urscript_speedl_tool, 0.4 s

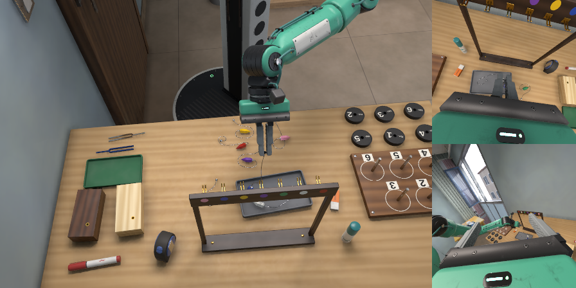R -289 341 788, 79 7 -61, -61 22 -76, 110. L 79 745 464, 3 76 -65, -100 -2 -6, 7. Camera 1770, -4 84 54, 100 5 0

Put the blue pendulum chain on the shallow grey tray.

speedl(in_tool([0.000, 0.000, 0.000, 0.00, 0.00, 0.00]), a=5) # right
rq_move(0) # right
speedl(in_tool([-0.103, -0.158, 0.087, 0.01, -0.12, 0.01]), a=5) # left
rq_move(239) # left
